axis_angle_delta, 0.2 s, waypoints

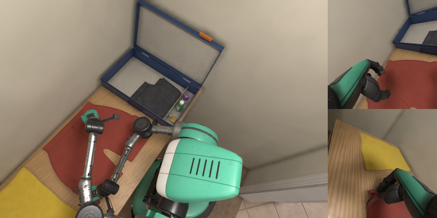R 405 228 70, 1 0 -100, 77 63 1, 0, tips 11 37 125, 23 47 125, 3 49 125, -10 43 56, -22 42 51. L 551 -98 265, 0 -1 -100, -78 62 -1, 49, tips 15 -15 124, 24 -78 125, 6 -79 126, -10 -40 66, -22 -39 60. Base. Camera 203 178 1265, 6 -45 -89, -91 -39 14

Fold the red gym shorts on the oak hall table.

right position: 0.0 -0.5 0.5; rotation: -0.28 0.33 -0.90 0.4; thumb: 0.6 2.4 -0.9; index: -0.3 -0.9 -0.4; middle: 0.2 -1.1 -0.6; ring: 0.0 0.0 0.0; little: 0.1 -0.1 0.0
left position: 0.0 0.0 0.0; gripper: 4.8; thumb: 0.0 0.0 0.0; index: 0.0 0.0 0.0; middle: 0.0 0.0 0.0; ring: 0.0 0.0 0.0; little: 0.1 0.0 -0.1
base: 0.0 0.0 0.0
